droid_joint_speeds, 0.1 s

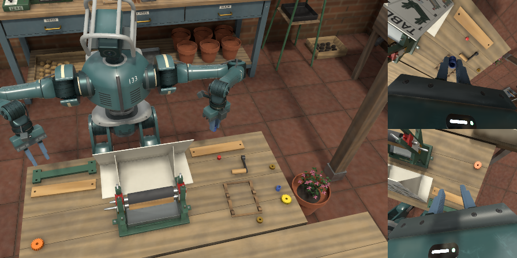R joints 114 88 -88 125 -79 85 11, 383 -327 316, 37 21 -90, 49 -87 0, 37. L joints 111 82 -86 119 -75 109 64, 338 370 305, 1 0 -100, -42 91 -1, 18. Torso joints 408. Base. Camera 1301 -16 1372, -66 20 -73, 24 97 5

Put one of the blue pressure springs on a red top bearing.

[0.01, 0.00, 0.01, 0.02, 0.00, 0.01, 0.02, 0.66, -0.19, -0.75, 0.08, -0.09, 0.11, -0.27, 0.35, 1.00, 0.000, 0.000, 0.000, 0.00]
